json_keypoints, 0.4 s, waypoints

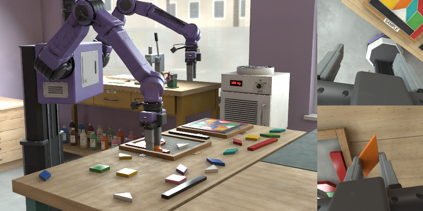R 496 -364 57, 0 0 -100, -34 -94 0, 33. L 529 294 224, 0 0 -100, 0 -100 0, 94. Base. Camera 832 -1747 445, -22 96 -17, 98 22 -1
{"right": {"points": [495.5, -363.6, 177.4, 504.6, -338.9, 57.5, 486.9, -388.5, 57.4]}, "left": {"points": [529.0, 293.9, 344.2, 529.0, 237.0, 224.2, 529.0, 351.0, 224.3]}, "base": [0.0, 0.0, 0.000]}

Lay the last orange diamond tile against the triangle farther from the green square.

{"right": {"points": [516.3, -256.3, 181.1, 525.7, -234.8, 61.0, 507.2, -278.8, 61.2]}, "left": {"points": [529.5, 294.3, 343.9, 529.5, 237.3, 223.9, 529.5, 351.3, 223.9]}, "base": [0.2, 0.0, 0.000]}
